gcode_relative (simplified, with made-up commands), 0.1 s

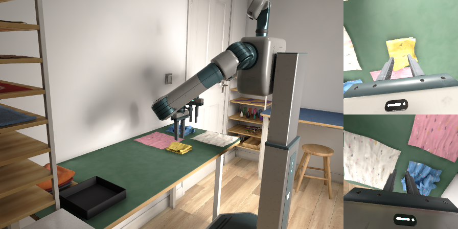R 535 -119 897, 0 0 -100, 98 18 0, 30. L 452 169 863, 0 0 -100, -1 100 0, 50. Base. Camera -464 1469 1396, 58 -78 -24, -80 -61 2

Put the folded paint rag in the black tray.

T1 G91 G1 X1.6 Y-4.9 Z-0.8 A-0.3 B-0.2 C-1.4 S30.2
T2 G91 G1 X-0.4 Y-8.4 Z-2.0
